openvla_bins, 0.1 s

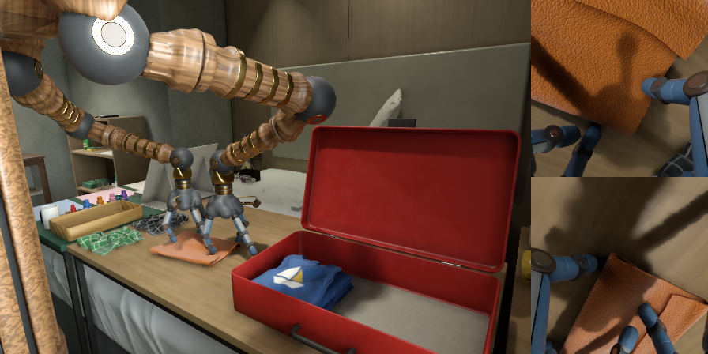R -134 229 1154, 2 98 20, -74 15 -65, 82, tips 0 -51 179, 146 0 158, 0 51 179, -146 0 157. L -290 213 1251, 2 98 21, -75 15 -65, 81, tips 0 51 178, 146 0 158, 0 -50 179, -145 0 158. Base. Camera 502, -4 -97 -23

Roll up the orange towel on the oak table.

128 128 128 128 128 128 107 128 128 128 128 128 128 129 128 129 128 128 128 128 128 128 128 128 128 106 128 128 129 128 128 128 128 128 128 128 128 128 128 128 128
